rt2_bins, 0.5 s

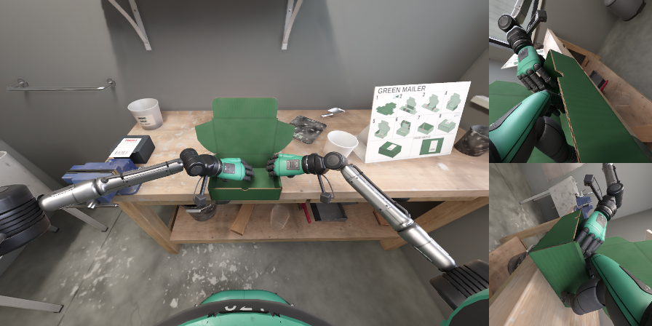R 507 -118 30, 53 19 -82, -6 98 19, 5, tips 17 34 124, 20 55 124, 3 54 125, -13 57 121, -28 59 109. L 492 28 16, 48 -3 -88, 0 100 -4, 70, tips 11 -5 124, 18 -90 125, 4 -92 125, -13 -92 122, -28 -94 107. Base. Head 0 43. Camera 101 0 503, 70 0 -71, 0 -100 0

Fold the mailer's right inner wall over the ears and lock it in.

0 129 128 125 101 81 123 255 126 125 129 128 129 129 128 129 128 128 129 129 128 128 128 128 128 128 128 128 128 58 128 128 128 128 128 128 128 128 128 128 128 128 128 128 128 128 128 128 128 128
